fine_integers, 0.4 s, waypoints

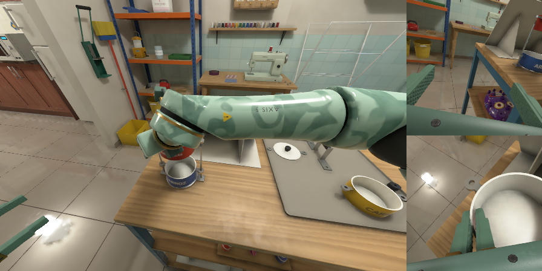R 443 229 191, 37 59 -72, 85 -53 0, 6. L 222 503 76, 99 -15 -7, -15 -99 -2, 110. Base. Head 18 38. Camera 211 26 446, 75 24 -62, 30 -95 0
44275,22909,19076,-22929,-12597,-9230,637,22174,50277,7559,22287,-1892,20763,11000,0,0,0,3059,6682

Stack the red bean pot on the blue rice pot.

44328,22836,16422,-22934,-12613,-9260,46,22166,50263,7570,22286,-1894,20767,11000,8,-19,1,3054,6683
